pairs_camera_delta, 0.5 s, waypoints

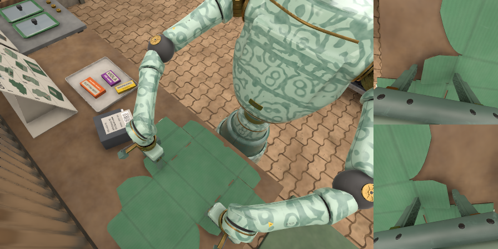R -130 133 785, 2 58 81, -73 -55 41, 70. L 101 328 686, -15 44 89, -71 -67 21, 78. Base. Camera 773, 7 -51 -85

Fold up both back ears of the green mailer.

R: position x=+22 y=+0 z=-35 rotation rx=-9.3 ry=+8.4 rz=-5.7 grip=-10 | L: position x=-17 y=-33 z=-18 rotation rx=+9.1 ry=-8.5 rz=+5.5 grip=-18 | base forward=+0 left=+0 turn_left=+0.0
